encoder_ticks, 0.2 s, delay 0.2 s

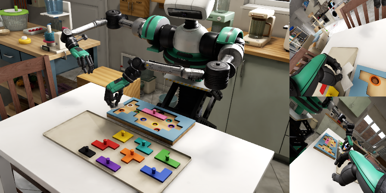R joints 66 102 -62 94 150 -82 -94, 384 -427 163, 5 27 -96, 18 95 27, 26, tips 15 26 124, 23 67 125, 7 67 125, -9 40 66, -21 39 59. L joints 97 12 -90 95 55 -60 48, 503 -158 110, 5 -3 -100, -72 69 -6, 6, tips 15 -36 124, 24 -58 125, 7 -56 126, -10 -40 63, -21 -39 57. Torso joints 174. Base. Camera 1393 571 737, -75 -47 -46, -55 84 3
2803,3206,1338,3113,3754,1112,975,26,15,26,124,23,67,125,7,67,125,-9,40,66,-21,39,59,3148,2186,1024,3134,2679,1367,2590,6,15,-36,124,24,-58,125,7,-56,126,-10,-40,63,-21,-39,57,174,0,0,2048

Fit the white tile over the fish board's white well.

2803,3206,1339,3113,3754,1111,975,26,15,26,124,23,67,125,7,67,125,-9,40,66,-21,39,59,3136,2225,1030,3202,2896,1471,2186,0,15,-39,123,23,-56,125,7,-55,125,-10,-40,62,-21,-39,58,174,0,0,2048
